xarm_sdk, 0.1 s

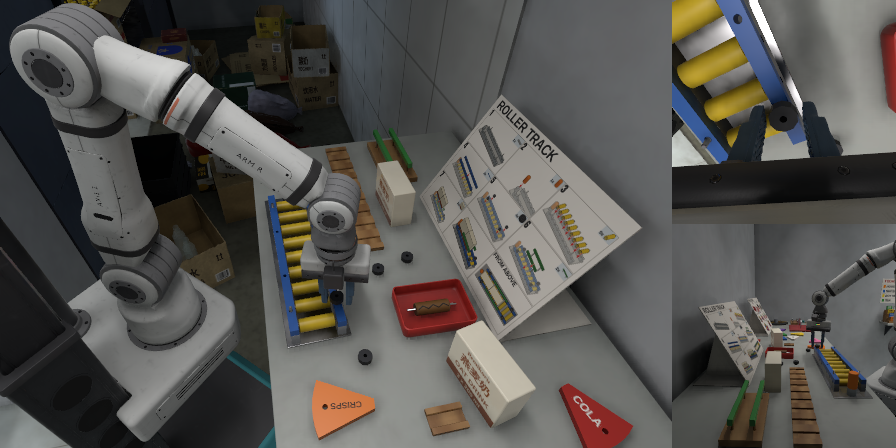R 222 -331 67, 1 -1 -100, 46 -89 1, 33. Base. Camera -152 -588 683, 60 41 -69, 56 -83 -1
arm.set_servo_cartesian([221.9, -331.1, 66.8, 179.5, -0.2, 27.6])
arm.set_gripper_position(255)
base.move(0.0, 0.0, 0.0)

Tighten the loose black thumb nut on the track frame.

arm.set_servo_cartesian([221.9, -331.3, 66.5, 179.6, 0.3, 53.6])
base.move(0.1, -0.1, 0.0)
